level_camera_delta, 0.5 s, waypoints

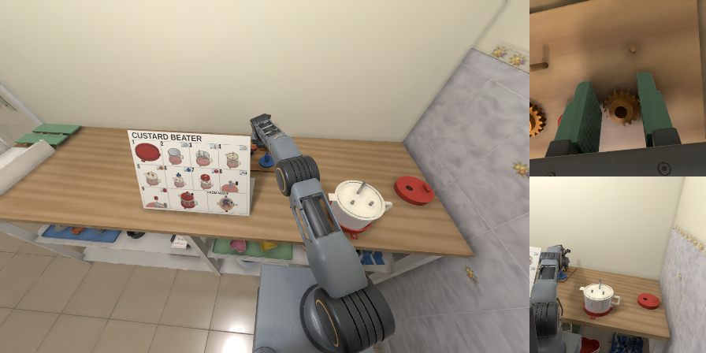R -8 587 716, 4 90 44, 100 0 -9, 33. Base. Camera 627, 0 76 65, 100 0 0

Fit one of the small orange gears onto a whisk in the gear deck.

R501497500500500500467
